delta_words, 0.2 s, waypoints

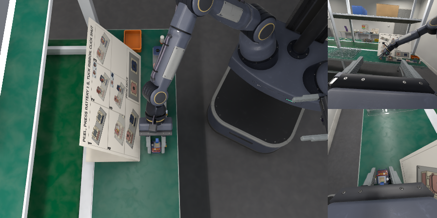R -16 1112 241, 1 76 -65, -100 0 -2, 36. L 416 896 288, -99 7 -7, -7 2 100, 110. Base. Camera 1134, 1 94 33, 100 -1 0

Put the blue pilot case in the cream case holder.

R up 14 away 2 close 6 L right 0 tipaway 0 B500500500
